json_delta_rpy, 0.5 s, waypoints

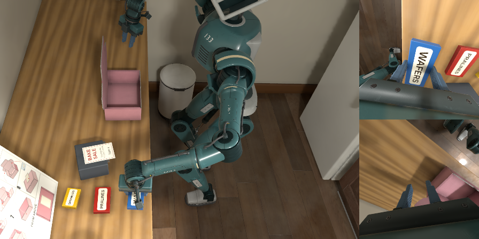R 439 -196 171, 18 0 -98, -71 69 -13, 34. L 393 527 57, -3 -18 -98, 100 -8 -1, 56. Base. Camera 391 1154 1227, -12 -64 -76, -99 7 10

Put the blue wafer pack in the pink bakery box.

{"right": {"position": {"x": -0.2, "y": -0.3, "z": 0.2}}, "left": {"position": {"x": 0.5, "y": -104.5, "z": 44.3}, "rotation": {"roll": 0.3, "pitch": 0.4, "yaw": 23.5}, "grip": 0.40}, "base": {"forward": -0.1, "left": 0.0, "turn_left": 0.0}}
